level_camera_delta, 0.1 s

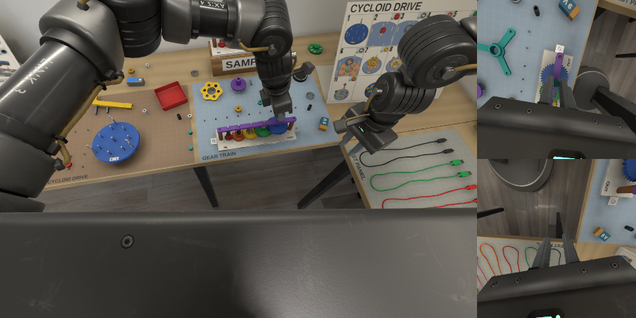R 296 513 272, 0 100 0, -46 0 89, 24. L 127 529 393, 25 97 4, 17 -1 -99, 13. Base. Camera 633, 0 91 42, 100 0 0

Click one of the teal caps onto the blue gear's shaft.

R499500500 L500506500501500500487 B500500500
